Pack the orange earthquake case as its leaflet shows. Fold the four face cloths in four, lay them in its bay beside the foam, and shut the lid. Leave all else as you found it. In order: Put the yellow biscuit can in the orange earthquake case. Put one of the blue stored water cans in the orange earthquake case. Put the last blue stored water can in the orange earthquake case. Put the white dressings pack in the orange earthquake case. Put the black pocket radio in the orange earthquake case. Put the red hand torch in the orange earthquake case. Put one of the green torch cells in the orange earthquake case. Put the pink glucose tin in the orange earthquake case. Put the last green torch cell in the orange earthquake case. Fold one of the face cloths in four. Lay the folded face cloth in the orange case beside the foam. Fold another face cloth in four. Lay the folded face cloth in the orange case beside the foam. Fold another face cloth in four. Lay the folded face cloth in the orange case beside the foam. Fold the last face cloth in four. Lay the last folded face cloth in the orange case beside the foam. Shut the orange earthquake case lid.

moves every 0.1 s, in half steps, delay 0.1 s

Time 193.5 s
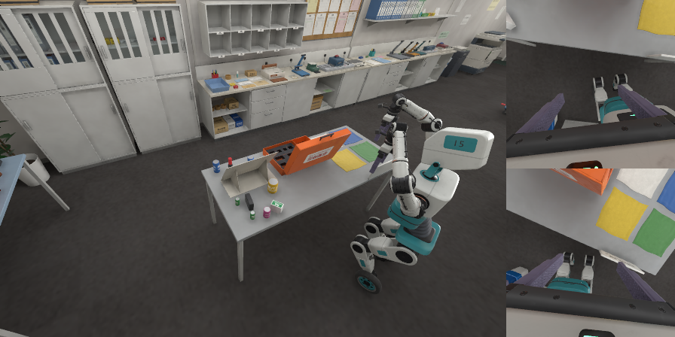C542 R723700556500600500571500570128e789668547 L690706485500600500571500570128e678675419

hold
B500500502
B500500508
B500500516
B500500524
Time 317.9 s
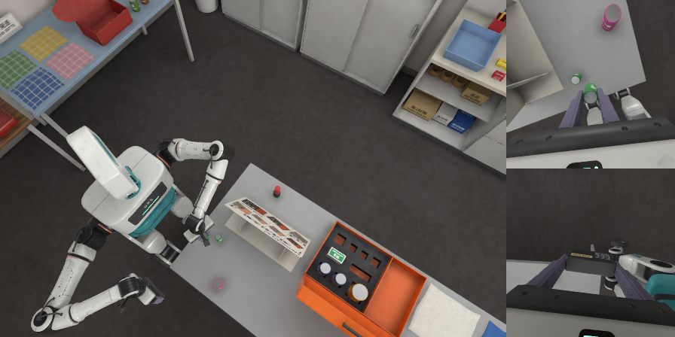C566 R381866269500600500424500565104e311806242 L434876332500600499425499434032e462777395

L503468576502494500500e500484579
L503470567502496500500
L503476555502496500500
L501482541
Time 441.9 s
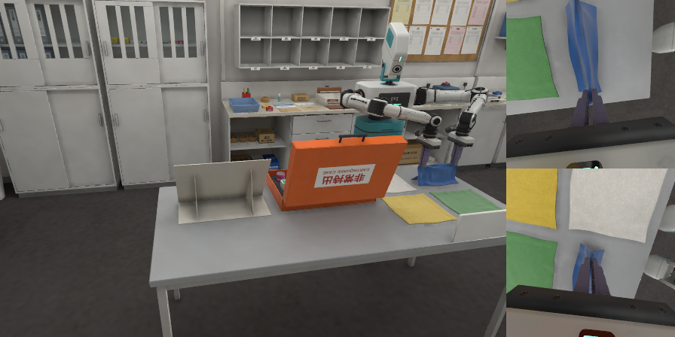C524 R731680663501600500480500598006e657599667 L780680673500600499480501598009e827595730

R506472472 L507470474
R505476478 L506478480
R503482483 L503484483
R502492492 L503490491
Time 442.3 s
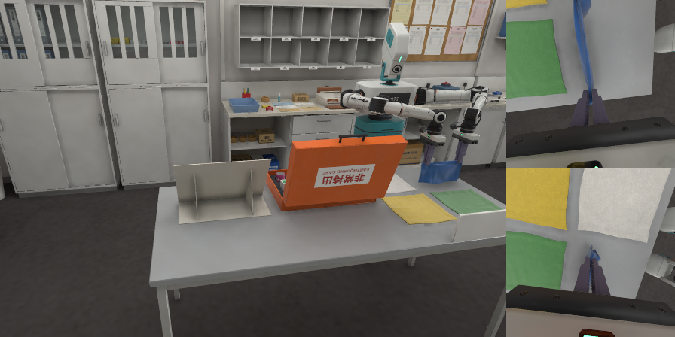C524 R732674657501600500480500598006e658597667 L781674667500600500480500598009e825593728

hold
R500500500
hold
hold
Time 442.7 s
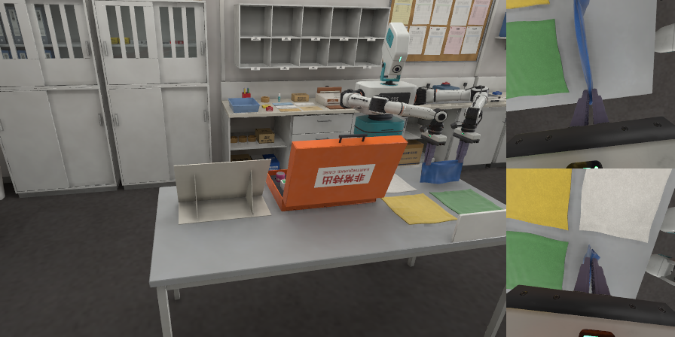C524 R732673657501600500480500598006e658596667 L781673667500600499480501598009e825593727

hold
hold
hold
hold
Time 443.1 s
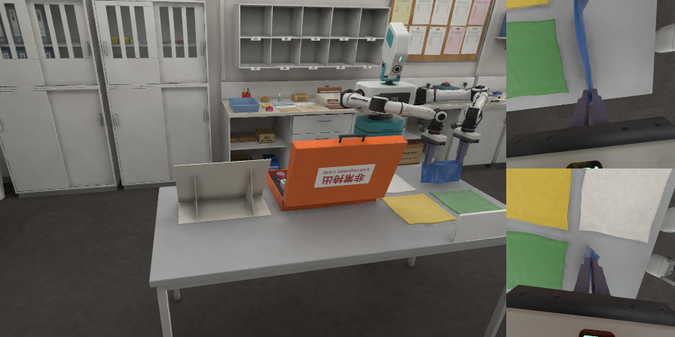C524 R732673657501600500480500598006e658596667 L781673667500600499480501598009e825593727

hold
hold
hold
hold
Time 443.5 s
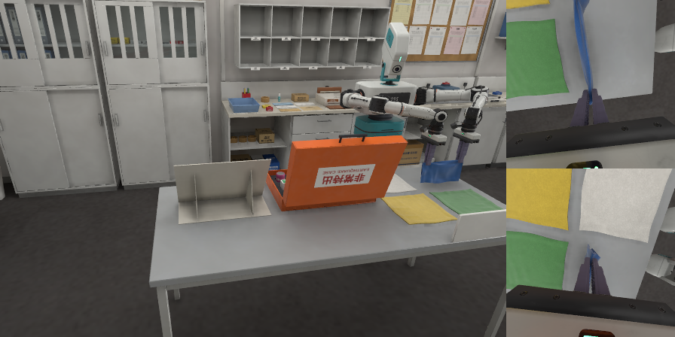C524 R732673657501600500480500598006e658596667 L781673667500600499480501598009e825593727

hold
hold
hold
hold
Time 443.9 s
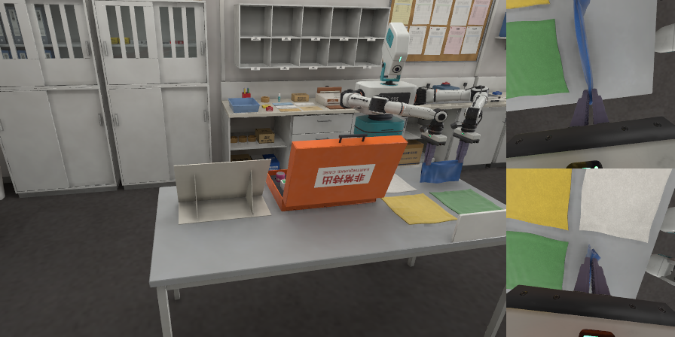C524 R732673657501600500480500598006e658596667 L781673667500600499480501598009e825593727

hold
hold
hold
hold
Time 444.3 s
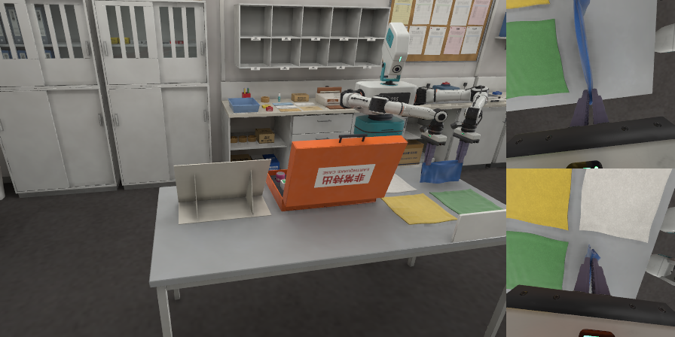C524 R732673657501600500480500598006e658596667 L781673667500600499480501598009e825593727

hold
hold
hold
hold
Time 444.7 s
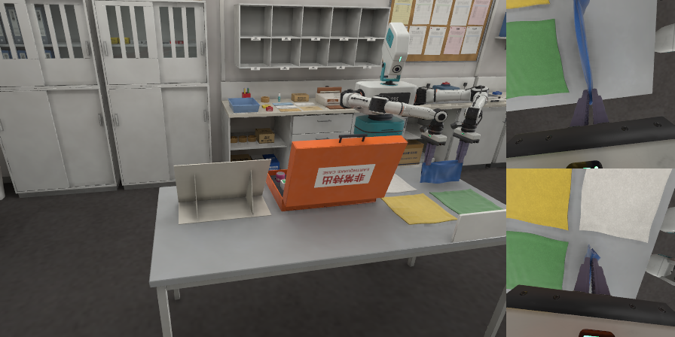C524 R732673657501600500480500598006e658596667 L781673667500600499480501598009e825593727

hold
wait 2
R500506500496500501500 L500506500497500499500
R500512500492500498500 L500514500492500498500
R499520503486500497500 L502520503486500497500e508498516
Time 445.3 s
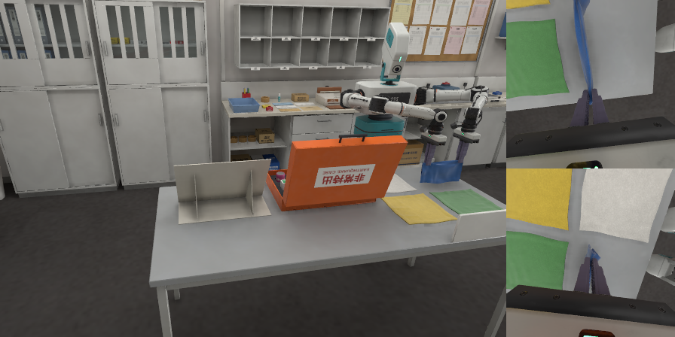C524 R732674657500600499480501598006e658596667 L781674666500600498480502598009e825593727

R497524507483500497500 L500524507483500497500e512502521
R495528518483500497500 L497528517485500495500
R493530526486500497500 L494530528488500496500
R493530529489500498500 L494530530486500497500
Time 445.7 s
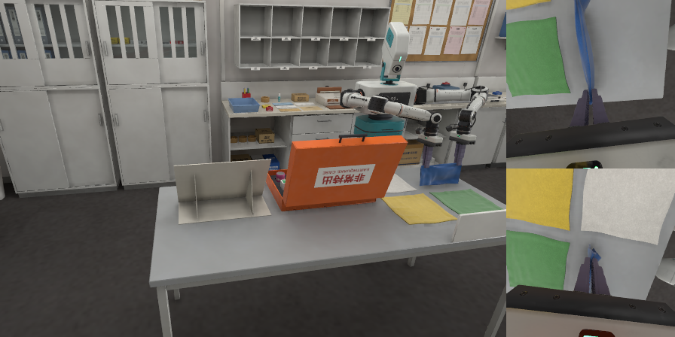C524 R732679659503599487481513597006e657596667 L781679668503599488480513597008e827594732

R492528532489500498500 L493530533489500498500
R493530533487500499500 L493530533489500498500
R491530534487500499500 L493530533489500498500
R493530533489500498500 L494530535489500498500
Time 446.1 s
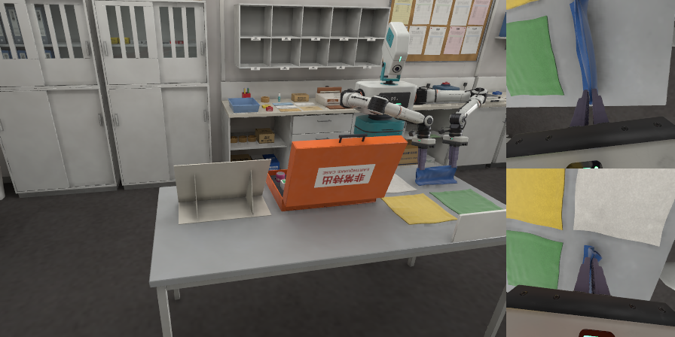C524 R731686665504597478481522596005e658596667 L780685675505597478480522595008e830598738

R493528533489500498500 L493528533489502498500
R491528534489500498500 L493530533491500497500
R491528534489500498500 L493530533491500497500
R491530534492500498500 L494528535492500498500
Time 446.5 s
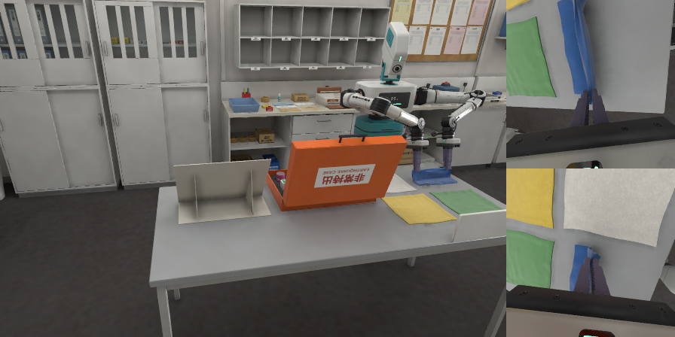C524 R729692673506595470481531593005e661598668 L778692683506595470481531593008e832602742

R493528533492500498500 L493528536492500498500
R494526530492500498500e527510508 L492526532492500498497
R493524526492500498500 L494524528492500498500e504524517
R494520523493500500500 L495520522494500499500e505526518
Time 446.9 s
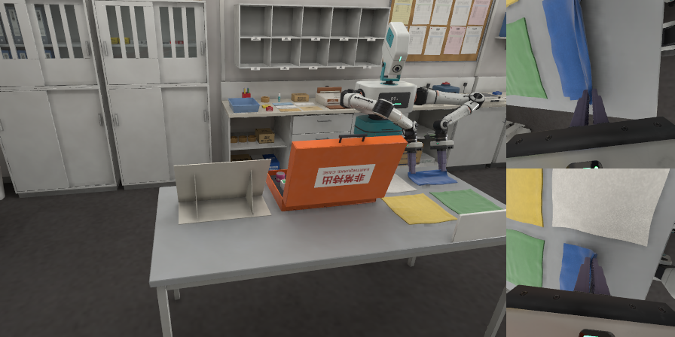C524 R728698680508593464482537591005e666601669 L777698690508593463482537591008e834607746

R495514518494500499500 L497514517497500499500e503516512
R498506508497500499500 L498506508497500499500
hold
hold
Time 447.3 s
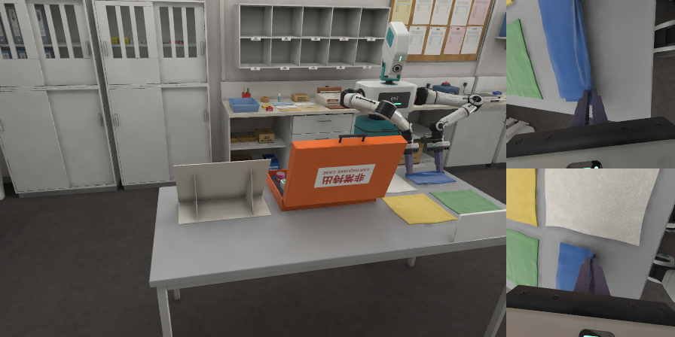C524 R727701684508591460482541590005e669603670 L776701694508591460482541589007e834610748

hold
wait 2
R500500500500500500528 L501500502500500500527
R498500501
hold
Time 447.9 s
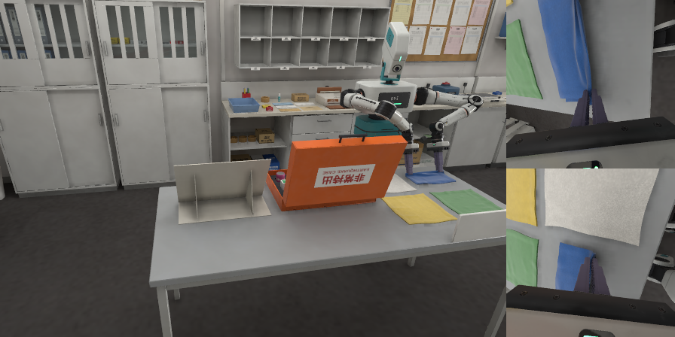C524 R727701684508592461482540590008e669603670 L776701694508591460482541589007e834610749

hold
hold
hold
R499500503 L499498503503500501500
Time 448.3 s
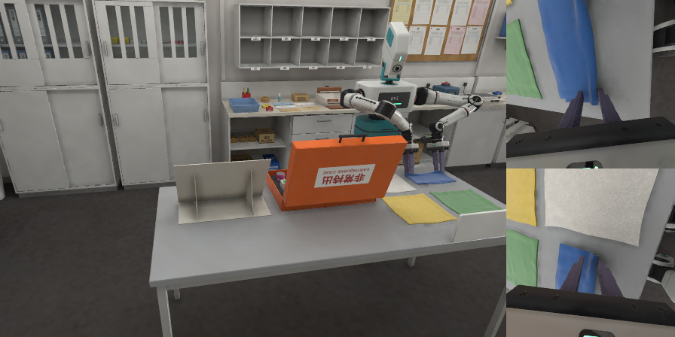C524 R727701684508591460482540590033e669603670 L776701694508591460482541589034e834611749

R498498508506500501500 L497498507506500501500
R499496513508500502500 L496498512508500502500
R497496514508500502500 L495496515508500502500
R497494517511500502500 L497494517510500501500
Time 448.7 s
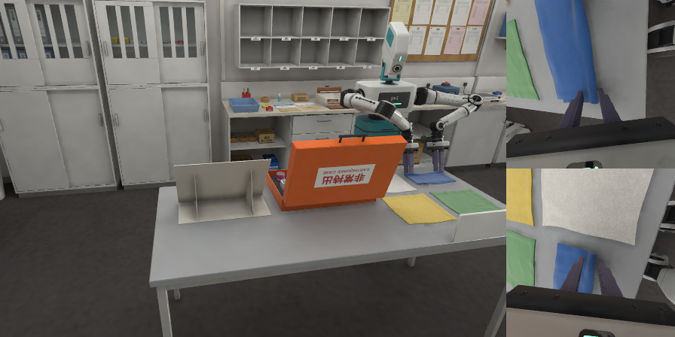C524 R726701686507593464482537591033e669603670 L775701696507593464482537591034e834610749

R497492517512500504500 L498492518513500501500
R497484517515500505500 L497482517515500505500
R497470517519500504500 L498470516519500504500
R497456509522500505500 L498458508522500505500
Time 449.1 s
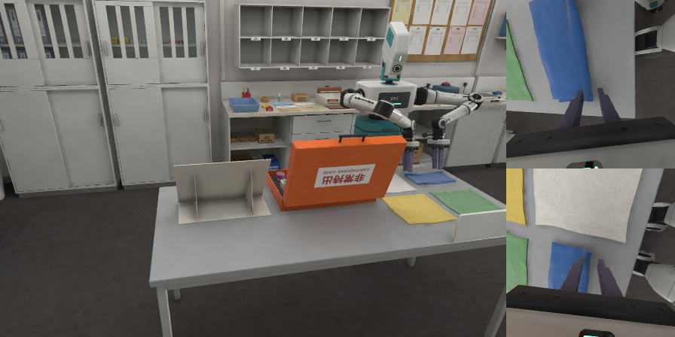C524 R726698690505596474481526595033e666602669 L775698700505596474481527594034e834608749

R498444501525500505500 L500446500525500505500
R502438489528500506500 L503438491528500506500
R506434477528500506500 L504434481528500506500
R505450478520500506500 L501448480522500505500
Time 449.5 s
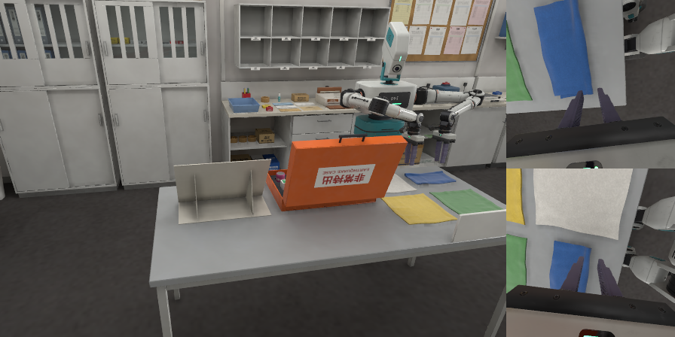C524 R726685689502600493480507598033e658598667 L775685699502600493480508598034e834602747

R502476489509500503500 L501476490511500502500
hold
hold
hold
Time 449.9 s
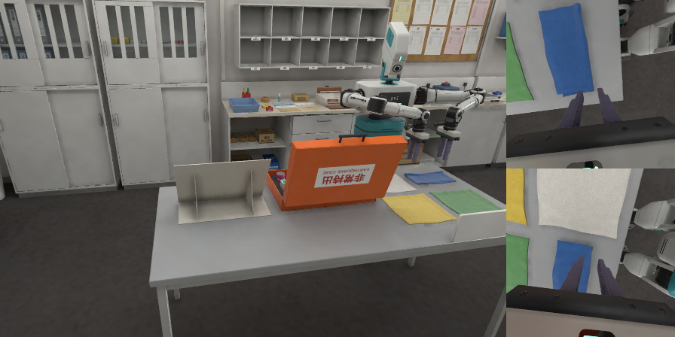C524 R726680687500600500480500598033e656597667 L775680697500600500481500598034e833599743

hold
R504502499500492500526 L506498501500496500500
R508502497500484500500 L513496501500494500500
R512504497500476500500 L519492500500490500500
R514504496500470500500 L523490502500488500500
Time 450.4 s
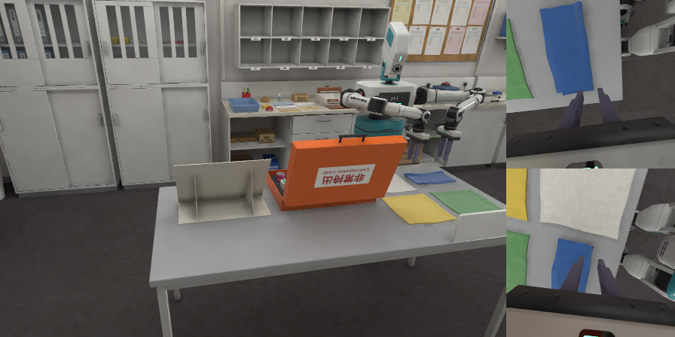C524 R727681687500600500474500597033e657597667 L777680697500600500478500598034e833599745

R516504495500466500500 L526490502500488500500
R517506496500466500500 L526492502500488500500
R517506496500466500500 L523492502500488500500
R516504495499466498500 L524490503500488500500
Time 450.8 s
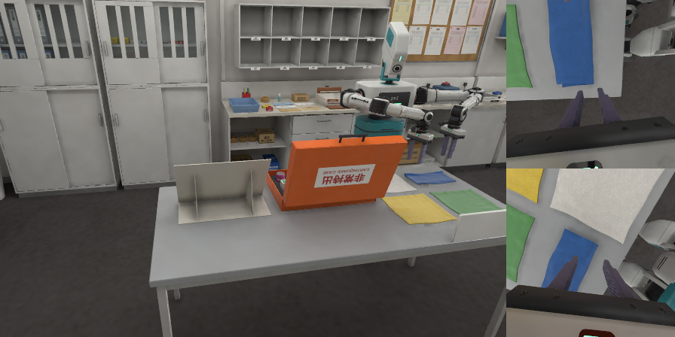C524 R730682686500600500452500588059e659599667 L782678697500600500469500595034e834599750

R516504495499466498500 L526490502500488500500
R517504493500468500500 L526490502500488500500
R517504493500468500500 L524490501500488500500
R517506496500466500500 L524490501502488499500
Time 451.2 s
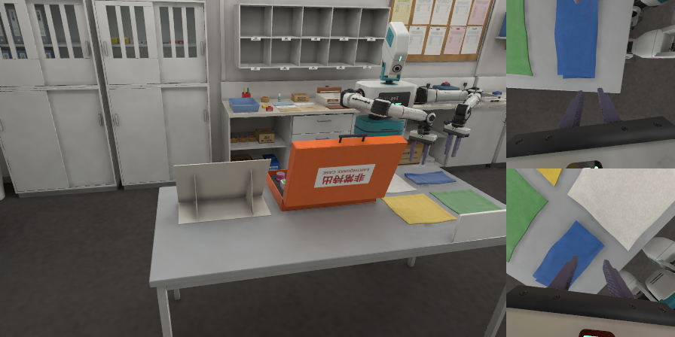C524 R734683684500600500431500572059e662600668 L787676698500600500461500592034e835600755

R517506496500466500500 L526490502502486499500
R517506493500468500500 L524492503500486500500
R518508495500466500500 L524492503500488500500
R521514496500466500500 L526492502500488500500
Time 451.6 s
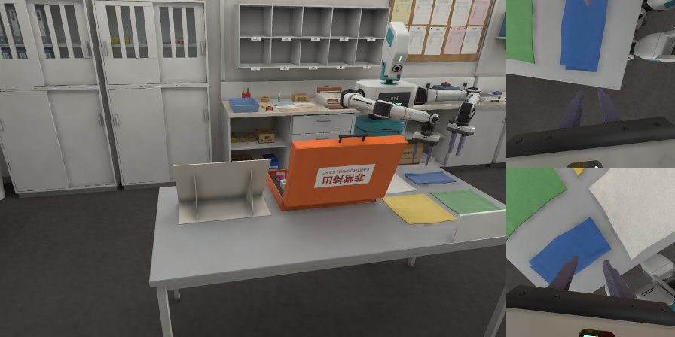C524 R738684683500600500415500552059e666601669 L792674698500600500452500588034e836600760

R524518493500468500500 L526492502499488498500
R527518494499468498500 L526494502499488498500
R526518495499466498500 L524494503500488500500
R526518495500466500500 L524494503500488500500
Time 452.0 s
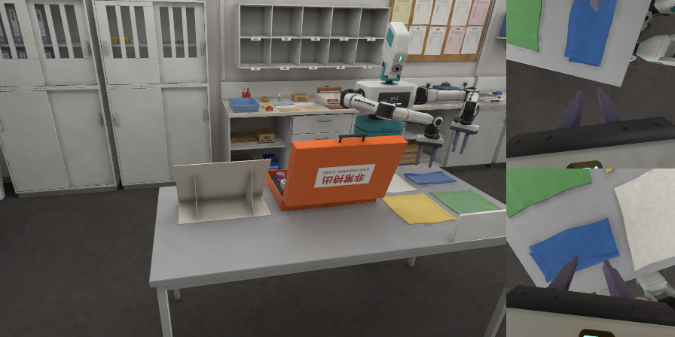C524 R743687682500600500404500529059e670604671 L798672699500600500444500583034e836601764

R526518495500466500500 L526494502502488499500
R526518495499466498500 L526494502502488499500
R527520494499468498500 L524494503500488500500
R526520495500468500500 L524494503500486500500
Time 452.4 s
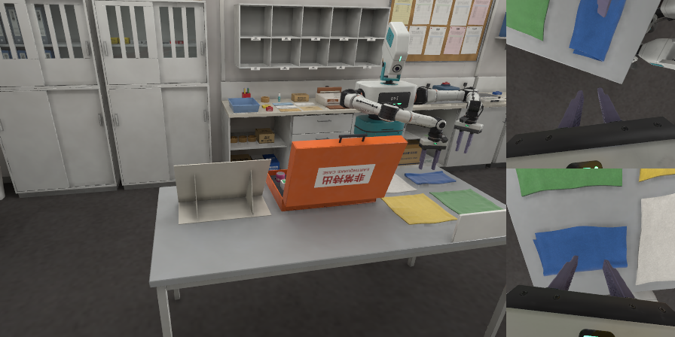C524 R749691681500600500400500503059e676608673 L803671699500600500436500577034e836602767

R521522496500472500500 L524494503500488500500
R517526496500478500500 L520494501500490500500
R509532499499488498500 L516496502500492500500
R504532499 L511498502500494500500
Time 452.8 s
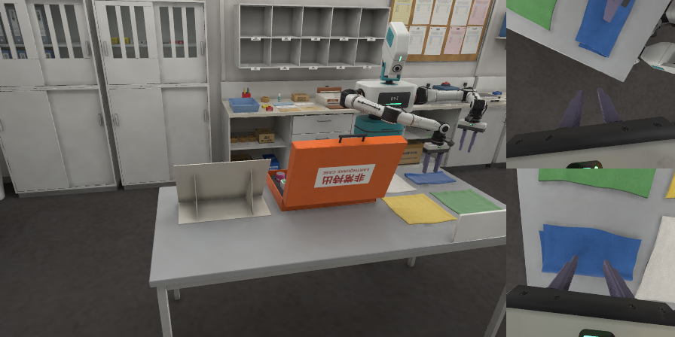C524 R753696680499600501402500482059e681611676 L808669700500600500430500571034e836602770

R502520499 L506498501
R500506500
R500500500500500500500
hold
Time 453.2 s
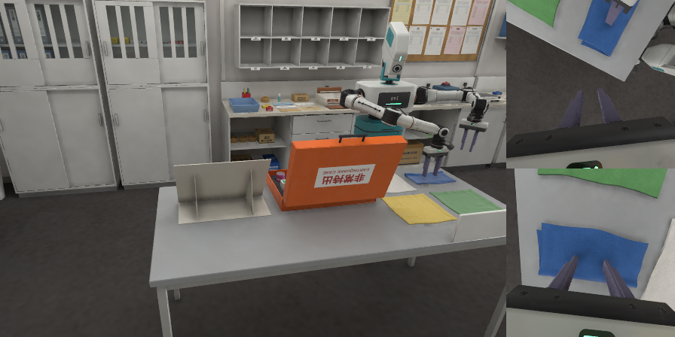C524 R754701680500600500402500480059e681614677 L810669700500600500428500569034e836603771

hold
R500506500
R500514500
R500518500
R500516500
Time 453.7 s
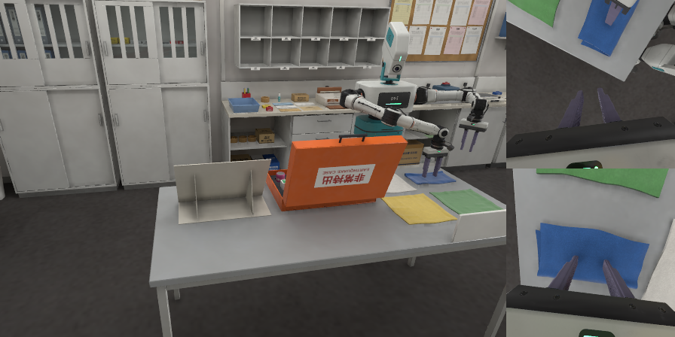C524 R754702680500600500402500480059e681615677 L810669700500600500428500569034e836603771

R500510500
hold
hold
R500506500500500500493
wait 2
R500508500500500500504
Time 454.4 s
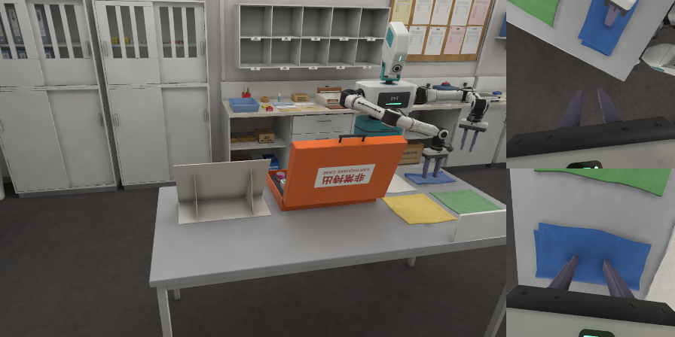C524 R754704680500600500402500480059e682616678 L810669700500600500428500569034e836603771

hold
R497506499500500500493
hold
hold
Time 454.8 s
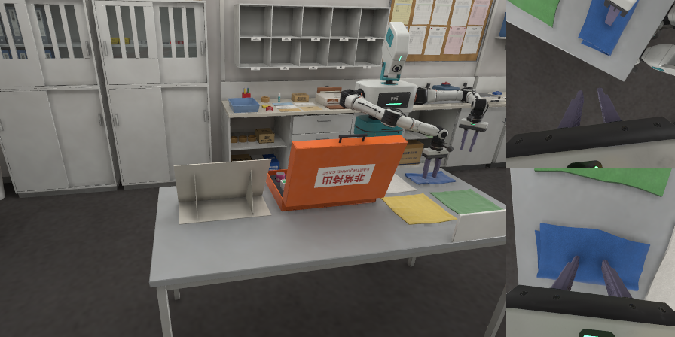C524 R754704680500600500402500480053e682616678 L810669700500600500428500569034e836603771

hold
R500508500501500502493
hold
R498506501500500500493
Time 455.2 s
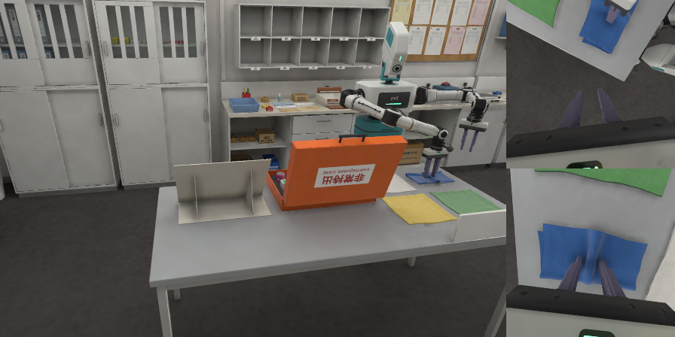C524 R754704680500600500402500480039e682616678 L810669700500600500428500569034e836603771

hold
R497508499500500500493
hold
R499508498500500500493
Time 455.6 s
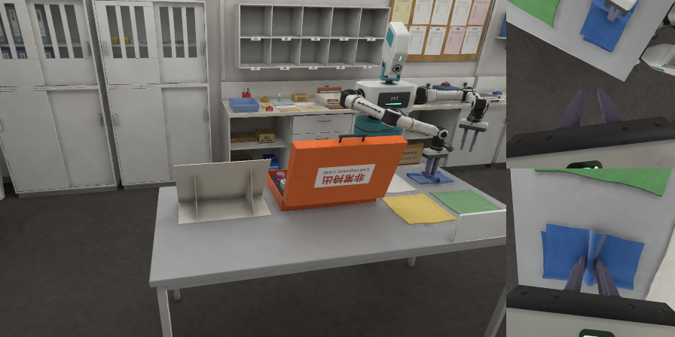C524 R754704680500600500402500480026e682616678 L810669700500600500428500569034e836603771

hold
R497506499501500502493
hold
R500508500500500500494
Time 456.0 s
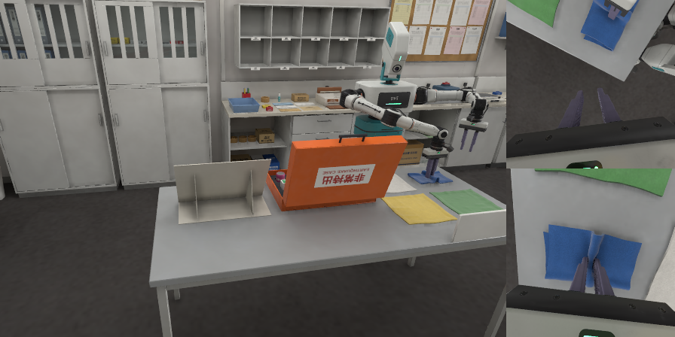C524 R754704680500600500402500480015e682616678 L810669700500600500428500569034e836603771

hold
R499508498500502500496
hold
R499508498500500500497
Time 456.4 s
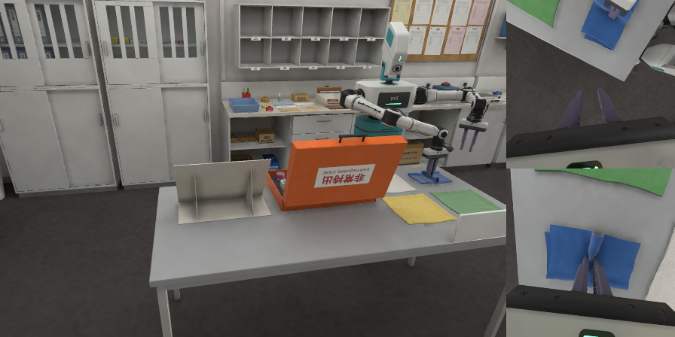C524 R754704680500600500402500480010e682616678 L810669700500600500428500569034e836603771

R499508498500500500497
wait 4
R499506498
R499496498
R499482498
R499466498498500501497
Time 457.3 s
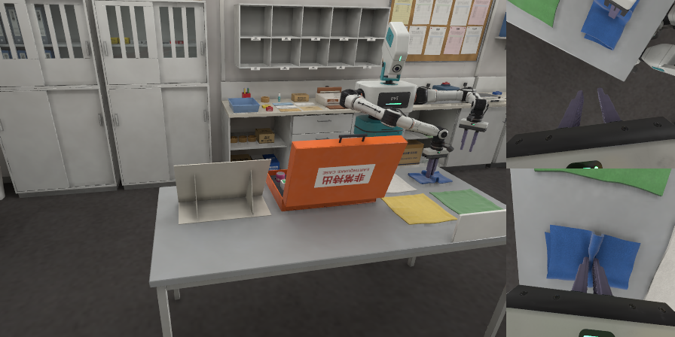C524 R754703680500600500402500480010e681615677 L810669700500600500428500569034e836603771

R500454500500500500497
R500450500500500500497
R499450498500500500497
R499448496500500500497
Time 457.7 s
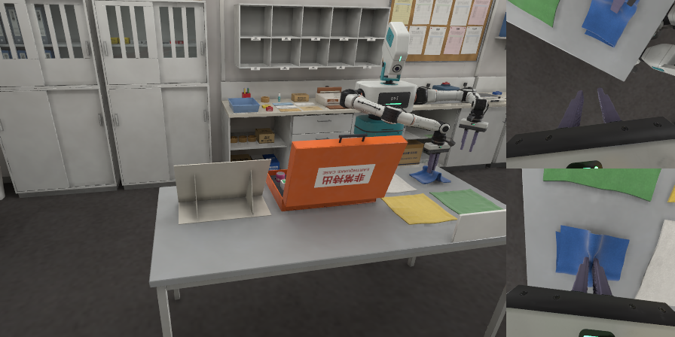C524 R754694680500600500402500480010e680610676 L810669700500600500428500569034e836603771

R499450491501500502497
R498452489501500502497
R498452487500500500497
R497452485500500500497
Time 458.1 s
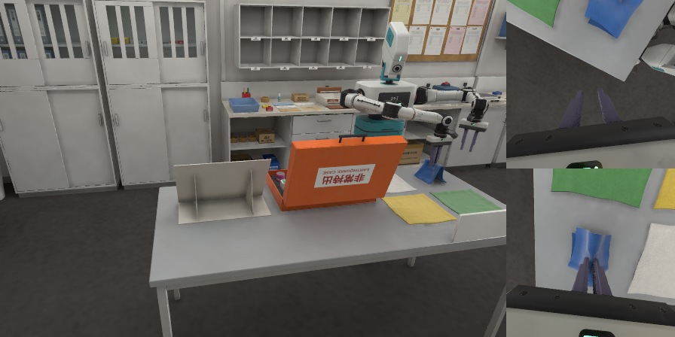C524 R754683678500600500402500480010e679604675 L810669700500600500428500569034e836603771

R500452486500500500497
R498456487500500500497
R498462487500500500497
R498470489501500502497
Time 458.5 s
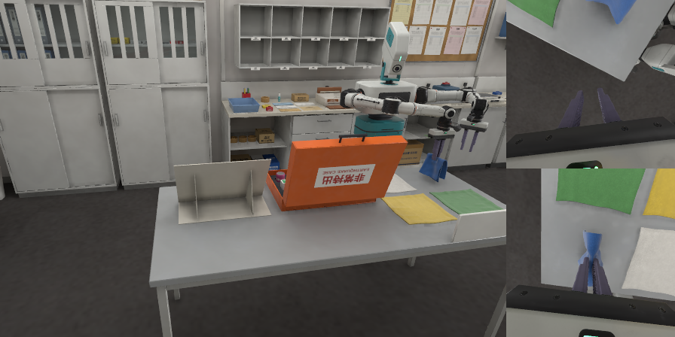C524 R753673675501600500402501480009e678599675 L810669700500600500428500569034e836603771

R500478493501500502497
R501488497498500501497
R502496499498500501497
R500500500500500500497
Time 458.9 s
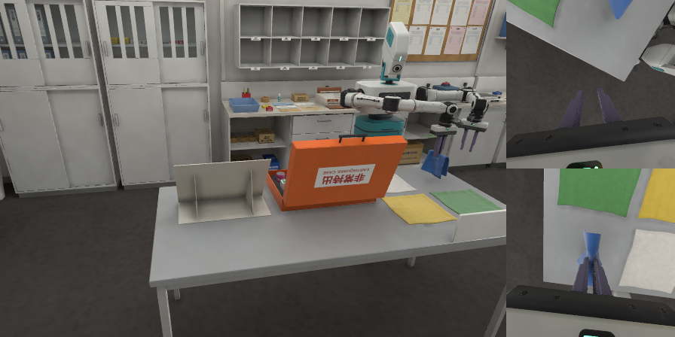C524 R753668673500600500402500480009e678597675 L810669700500600500428500569034e836603771

R500500500500500500497
R500500500500500500497
R500500500500500500497
R500500500500500500497
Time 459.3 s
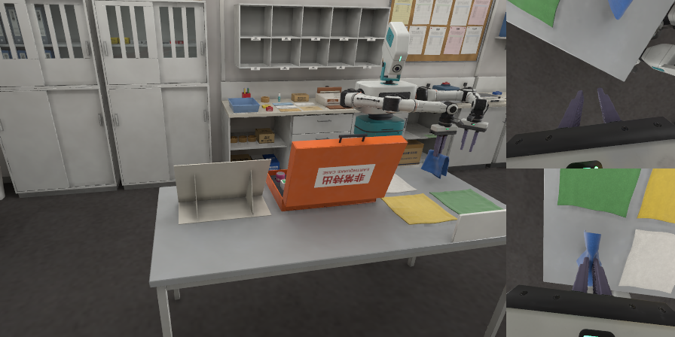C524 R753668673500600500402500480009e678597675 L810669700500600500428500569034e836603771

hold
hold
hold
hold
